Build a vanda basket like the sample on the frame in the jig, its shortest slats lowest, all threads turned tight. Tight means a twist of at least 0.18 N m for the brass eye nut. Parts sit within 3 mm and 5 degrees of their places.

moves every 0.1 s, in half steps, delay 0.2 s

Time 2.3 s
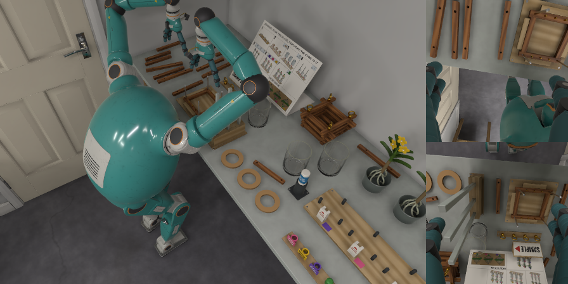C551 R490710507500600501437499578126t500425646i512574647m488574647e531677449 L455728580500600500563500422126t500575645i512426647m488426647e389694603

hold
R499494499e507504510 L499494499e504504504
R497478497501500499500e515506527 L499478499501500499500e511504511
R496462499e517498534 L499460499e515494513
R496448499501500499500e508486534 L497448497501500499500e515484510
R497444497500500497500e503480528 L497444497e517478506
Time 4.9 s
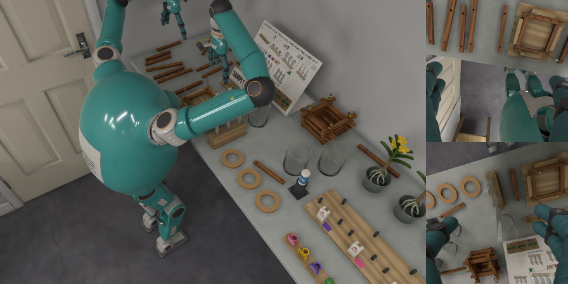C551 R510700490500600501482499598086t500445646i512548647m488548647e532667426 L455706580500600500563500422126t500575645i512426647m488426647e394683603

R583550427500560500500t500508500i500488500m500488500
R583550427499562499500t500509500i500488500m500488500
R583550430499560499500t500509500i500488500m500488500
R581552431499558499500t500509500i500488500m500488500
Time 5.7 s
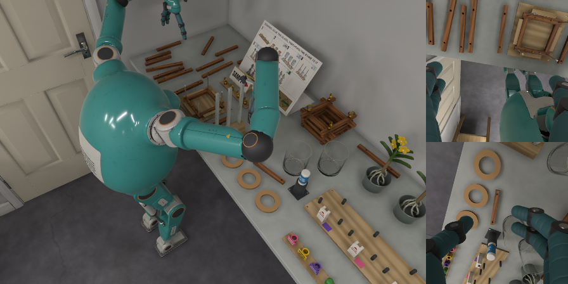C551 R542723463499600501559500581041t500465646i512523647m488523647e526683391 L455707580500600500563500422126t500575645i512426647m488426647e394683603

R520616483500514497500t500506498i500493498m500493498
R509620492t500503500i500499500m500499500
R501620499t500502500i500501500m500501500
R501618501500500500500
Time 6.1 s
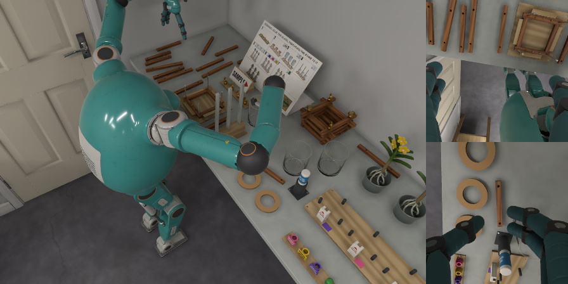C551 R548748458500600500569500572026t500476645i512518646m488518646e524688386 L455707580500600500563500422126t500575645i512426647m488426647e394683603

R500618500
R500608500e517518517
R500592500e517514517
R501564501
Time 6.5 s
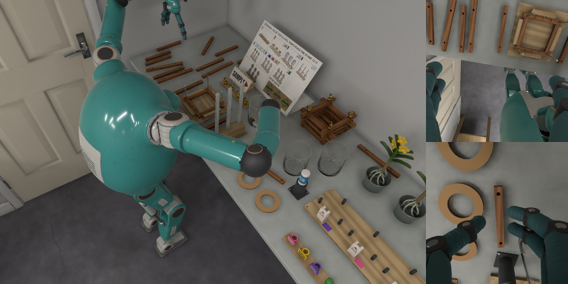C551 R548774458500600500569500572026t500478646i512521647m488521647e528693389 L455707580500600500563500422126t500575645i512426647m488426647e394683603

R500540500
R501516499
hold
R500500500
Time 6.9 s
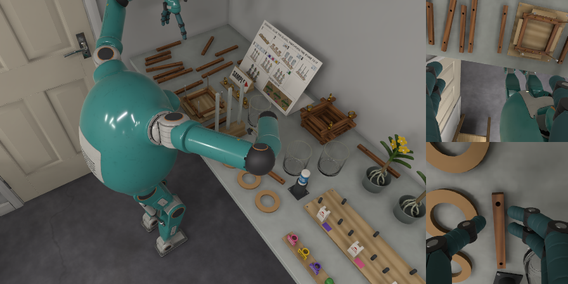C551 R548784458500600500569500572026t500478646i512521647m488521647e530695392 L455706580500600500563500422126t500575645i512426647m488426647e394683604

hold
R500500500
R506504494
R516508487
R524516482
R526524480
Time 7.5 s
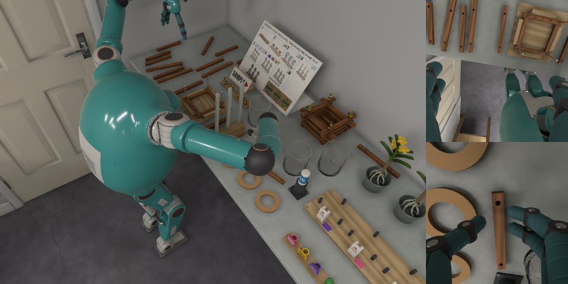C551 R549784457500600500569500572026t500478646i512521647m488521647e530695391 L455707580500600500563500422126t500575645i512426647m488426647e394683604

R518528485
R510530493
R504524499
R500516500
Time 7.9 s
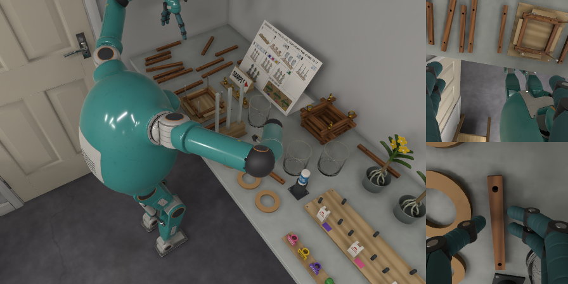C551 R553790454500600500569500572026t500478646i512521647m488521647e531697391 L455707580500600500563500422126t500575645i512426647m488426647e394683604

hold
R500502500
R500500500
hold
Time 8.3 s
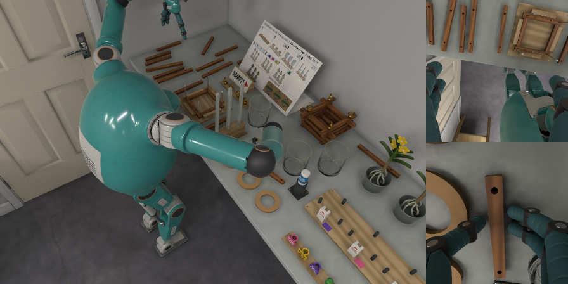C551 R553793454500600500569500572026t500478646i512521647m488521647e531697392 L455707580500600500563500422126t500575645i512426647m488426647e394683604

Rt500504500i500496500m500496500 L499500501t500496500i500504500m500504500
Rt500505500i500495500m500495500 L489502503t500488500i500512500m500512500
R500498500t500505500i500495500m500495500 L475506505t500488500i500512500m500512500e463492497
Rt500505500i500495500m500495500 L450514510t500490500i500511500m500511500e429484491
Rt500505500i500495500m500495500 L429518514t500493500i500511500m500511500e404490488
Rt500501500i500499500m500499500 L419522518t500495500i500511500m500511500e401502485
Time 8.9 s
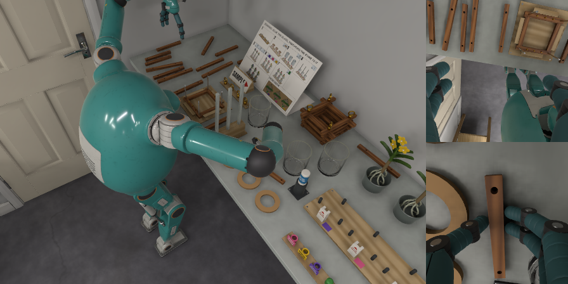C551 R553792454500600500569500572017t500482646i512516647m488516647e531697392 L451708581500600500563500422108t500563646i512438647m488438647e386682603

Rt500510496i500492497m500492497 L424522516500500500500t500495500i500511500m500511500
Rt500520490i500485493m500485493 L443516511t500494500i500511500m500511500
R500500500t500527485i500479490m500479490 L465510507t500492500i500511500m500511500
R500488500 L484504504t500491500i500511500m500511500
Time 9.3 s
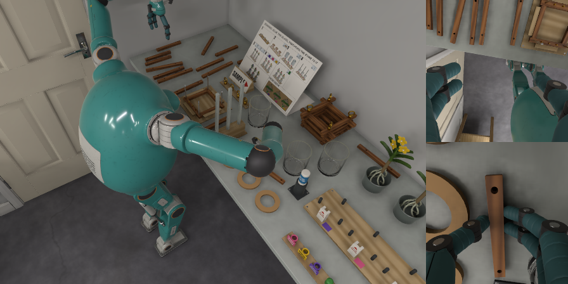C551 R553792454500600500569500572014t500484646i512515647m488515647e531697392 L435712584501600500563500422088t500556646i512451647m488451647e367683599

R500468500 Lt500491500i500512500m500512500
R500440500i500479491m500479491 Lt500491500i500512500m500512500
R500414500t500525487 Lt500491500i500512500m500512500
R500394503500498500500 Lt500491500i500513500m500513500
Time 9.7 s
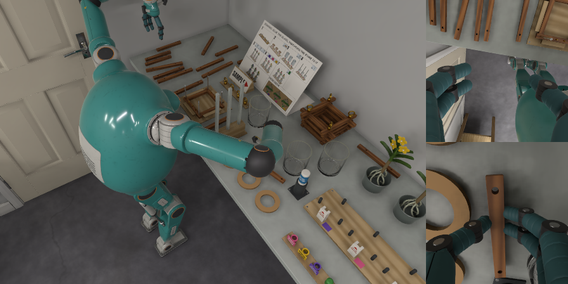C551 R553788454500600500569500572012t500486645i512514646m488514646e529695390 L432713585500600500563500422065t500546646i512464647m488464647e364683599

R500384508 Lt500489500i500506500m500506500
R503386525500490500500 Lt500488500i500506500m500506500
R510394550499482501500 L500500500t500487500
R515418581499474501500 Lt500496499i500505499m500505499
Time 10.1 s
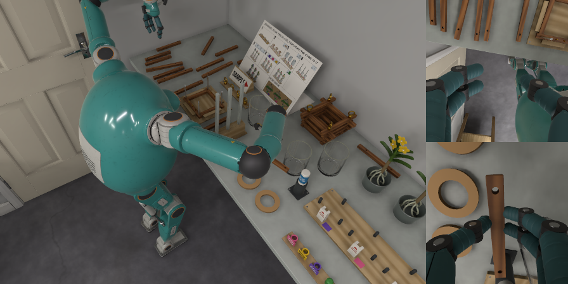C551 R553764455501600501568499573012t500486645i512514646m488514646e525690387 L432713585500600500563500422041t500534646i512476647m488476647e364683599

R518444603499466501500e553492588 Lt500489496i500510497m500510497
R519464616500460500500e550488602 Lt500496499i500501499m500501499
R520474620500458500500 Lt500490498i500504499m500504499
R520480620500460500500 Lt500501501i500495501m500495501
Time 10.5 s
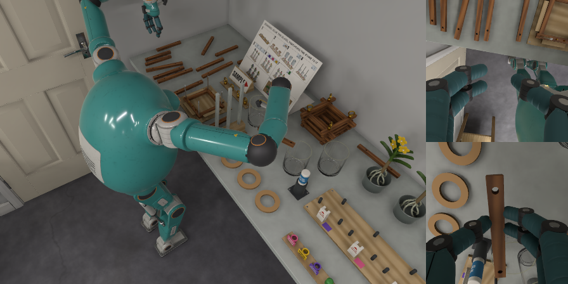C551 R557748474500600500550500586012t500486645i512514646m488514646e536688405 L432713585500600500563500422021t500522644i512484645m488484645e365684599

R520484620500460500500 Lt500502501
R516482622501458499500
R508480622501454499500
R489478620501450499500
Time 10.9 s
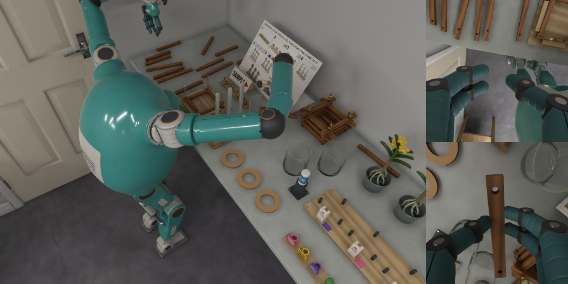C551 R561744500499600500521500598012t500486645i512514646m488514646e542689430 L432713584500600500563500422023t500521645i512481646m488481646e365683599

R471476616501446499500e486492612
R451476607501444499500e478488600
R433474597501442499500e474488587
R416476583501442499500e473488575
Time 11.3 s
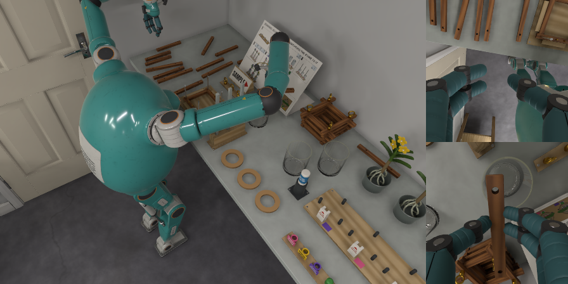C551 R557739526500600500483500599012t500486645i512514646m488514646e540688455 L432713585500600500563500422025t500522645i512480646m488480646e365683599

R403478570500444500500e471488565
R396476560500446500500
R391478552501448499500
R385478543501450499500
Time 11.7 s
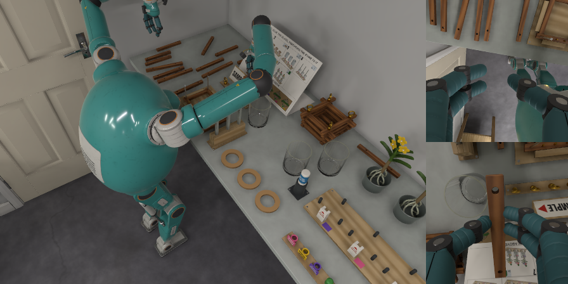C551 R538734543500600500443500582012t500486645i512514646m488514646e534685470 L432713585500600500563500422025t500522645i512480646m488480646e365683599

R384478536500452500500
R384480530499454501500e463482545
R381482525499454501500e459480544
R380482520500456500500e456482544
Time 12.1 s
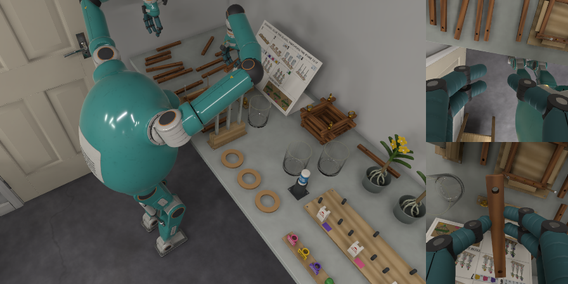C551 R513729552501600500417500556012t500486645i512514646m488514646e526682480 L432713585500600500563500422025t500522645i512480646m488480646e365683599

R381480519501458501500e453484543
R390484513501462501500
R407486511500468500500 L500500500
R433490507500478500500
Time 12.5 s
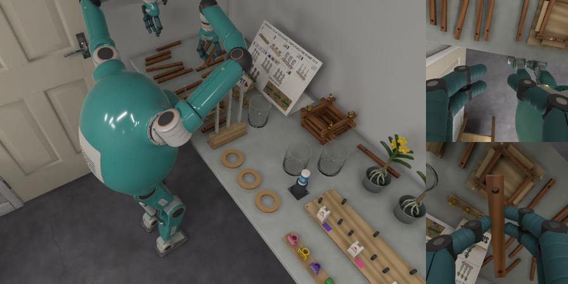C551 R487725556501600500403500526012t500486645i512514646m488514646e517679489 L432713584500600500563500422025t500522645i512480646m488480646e364683599

R459494504499486501500
R482498501
R494500500501498501500
R500500500
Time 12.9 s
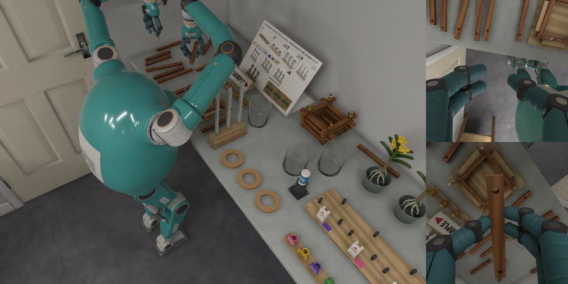C551 R474723557501600500401501511012t500486645i512514646m488514646e511678494 L432713585500600500563500422025t500522645i512480646m488480646e364683599

hold
hold
B499502495
B498506487
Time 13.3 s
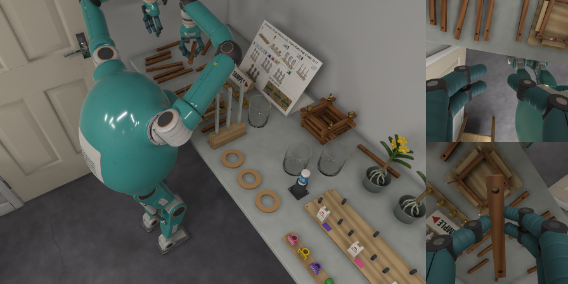C551 R474723557500600501401500510012t500486645i512514646m488514646e512678493 L432713584500600500563500422025t500522645i512480646m488480646e364683599

Rt500524488i500478490m500478490 B497512478
B496516469
B494520461
B493524453
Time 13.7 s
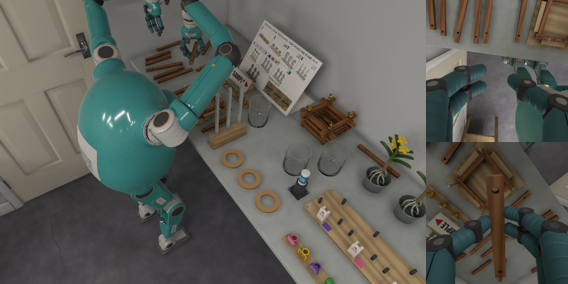C551 R475723557500600501401500517012t500486645i512514646m488514646e509678490 L435713586500600500558500419025t500522645i512480646m488480646e368683605

B493528446
B492531440
B491533435
B491535431
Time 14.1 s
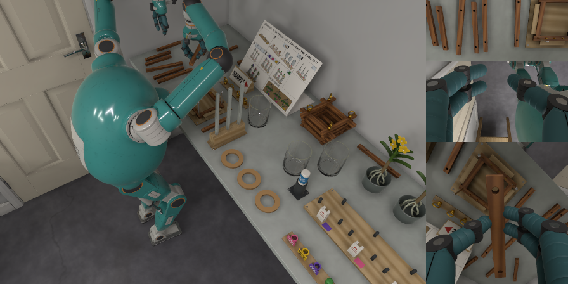C551 R478723554500600501405500532012t500485645i512514646m488514646e501678484 L442713590500600500544500410025t500522645i512480646m488480646e380683619

B491537427
B491538426
B491538426
B491538426
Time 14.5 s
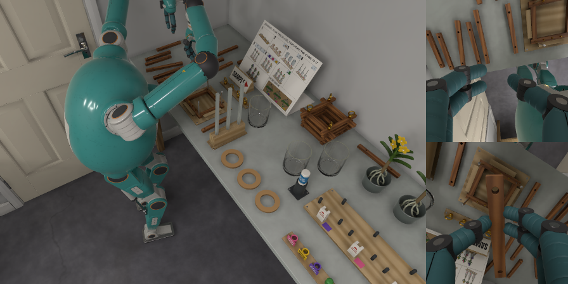C551 R480723551501600501414500552012t500485645i512514646m488514646e488678477 L454713593500600500524500403025t500522645i512480646m488480646e399683635

B491537427
B491536431
B492534435
B492531439
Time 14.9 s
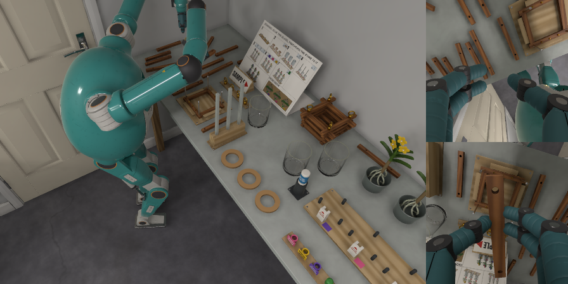C551 R482723547501600501428500569012t500485645i512514646m488514646e473678473 L466713594500600500502500400025t500522645i512480646m488480646e421683646

B493527445
R501500499499500501500 B494524452
B494520460
B495516468
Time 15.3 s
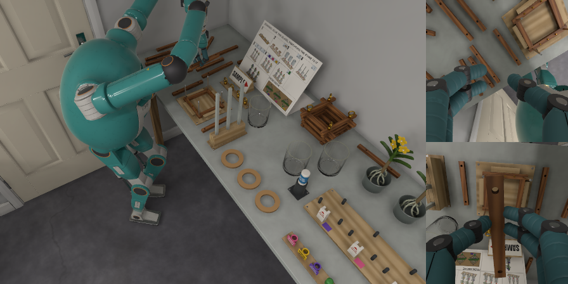C551 R484723543500600500441500580012t500485645i512514646m488514646e462678472 L475713592500600500485500401025t500522645i512480646m488480646e440683652

B497512477
B498507486
hold
hold
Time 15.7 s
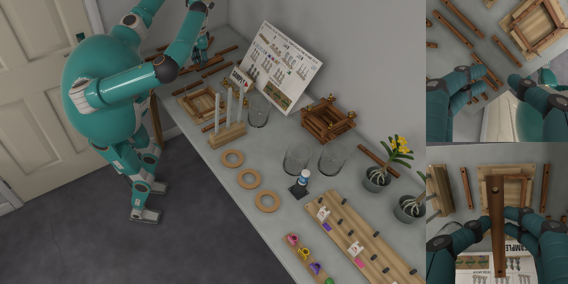C551 R484723542500600500447500585012t500485645i512514646m488514646e457678473 L479713592500600500478500402025t500522645i512480646m488480646e448683653

hold
hold
hold
R500510503
